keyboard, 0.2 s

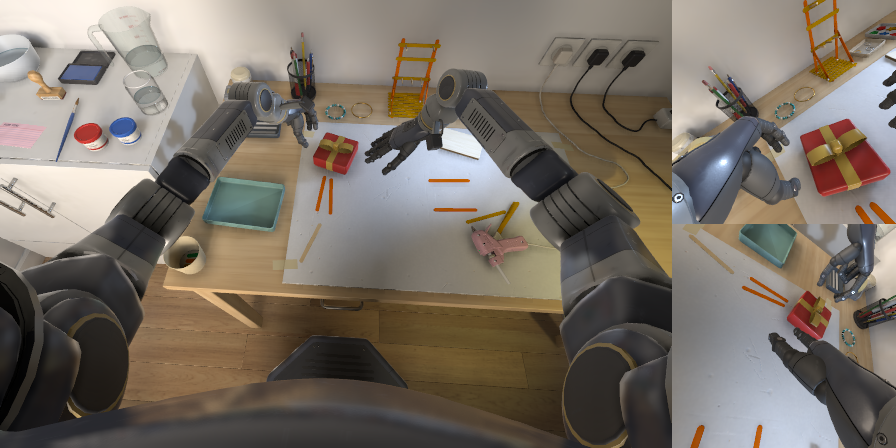R 183 625 488, 28 96 -10, -89 29 34, 48, tips 69 88 86, 34 145 95, 6 156 99, -23 148 94, -49 122 84. L -75 629 593, 25 97 -6, -25 0 -97, 48, tips 15 -17 124, 24 -81 126, 6 -79 125, -10 -40 65, -21 -39 58. Camera 696, 0 89 46, 100 0 0

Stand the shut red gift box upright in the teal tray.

R> x1 L> z7 thumb 0 5 0 middle 0 -2 0 ring 0 0 1 little 0 0 2
